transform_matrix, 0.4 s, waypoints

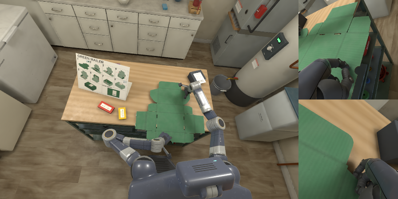R 695 -130 897, -29 5 -96, 94 -16 -29, 28, tips 16 17 107, 16 77 108, 6 43 75, -10 40 66, -21 39 59. L 281 52 881, -3 3 -100, -70 71 4, 0, tips 33 -78 94, 29 -110 121, 5 -40 64, -10 -37 59, -22 -38 54. Base. Camera 75 250 1972, 45 -6 -89, 4 -100 9
right matrix: 0.170 0.943 -0.287 0.695 0.986 -0.163 0.047 -0.130 -0.002 -0.291 -0.957 0.897; gripper: 0.028; thumb: 0.016 0.017 0.107; index: 0.016 0.077 0.108; middle: 0.006 0.043 0.075; ring: -0.010 0.040 0.066; little: -0.021 0.039 0.059
left matrix: -0.710 -0.704 -0.031 0.281 -0.704 0.709 0.032 0.052 0.000 0.045 -0.999 0.881; gripper: 0.000; thumb: 0.033 -0.078 0.094; index: 0.029 -0.110 0.121; middle: 0.005 -0.040 0.064; ring: -0.010 -0.037 0.059; little: -0.022 -0.038 0.054
base: 0.000 0.000 0.000

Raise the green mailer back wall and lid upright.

right matrix: 0.169 0.942 -0.290 0.689 0.986 -0.162 0.048 -0.130 -0.002 -0.294 -0.956 0.897; thumb: 0.016 0.017 0.106
left matrix: -0.710 -0.703 -0.035 0.281 -0.704 0.709 0.036 0.052 -0.001 0.050 -0.999 0.880; ring: -0.009 -0.038 0.060
